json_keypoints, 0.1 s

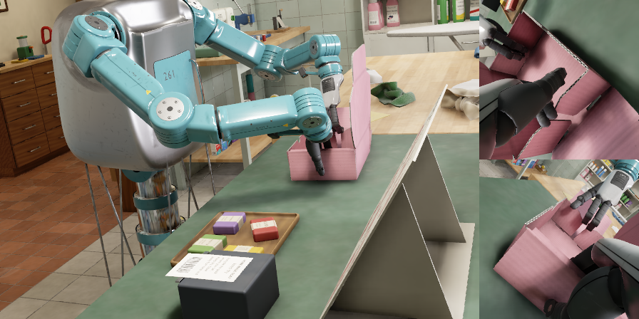R 526 -94 33, -1 14 -99, -7 99 14, 5, tips 16 41 121, 21 60 124, 4 62 123. L 507 171 62, 22 24 -95, -12 97 22, 0, tips 64 -96 80, 22 -79 104, 5 -82 109. Base. Camera 933 -1423 501, -40 87 -29, 92 38 -13
{"right": {"points": [526.8, -111.6, 151.4, 526.8, -106.5, 30.9, 525.0, -82.0, 34.5], "thumb": [15.6, 41.0, 121.3], "index": [20.9, 60.2, 124.0], "middle": [4.1, 61.5, 123.2]}, "left": {"points": [481.0, 141.7, 175.5, 506.1, 180.2, 64.2, 508.5, 160.8, 59.9], "thumb": [64.2, -95.6, 79.8], "index": [22.1, -79.2, 103.8], "middle": [5.5, -82.4, 109.2]}, "base": [0.0, 0.0, 0.000]}

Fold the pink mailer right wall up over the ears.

{"right": {"points": [528.3, -118.8, 149.6, 527.2, -105.3, 29.9, 525.8, -85.7, 33.8], "thumb": [17.6, 54.0, 116.3], "index": [20.2, 49.5, 120.3], "middle": [4.1, 57.0, 122.2]}, "left": {"points": [479.7, 142.9, 165.3, 503.8, 183.8, 54.7, 506.1, 164.5, 49.8], "index": [23.5, -80.4, 105.0], "middle": [5.0, -84.9, 111.8]}}
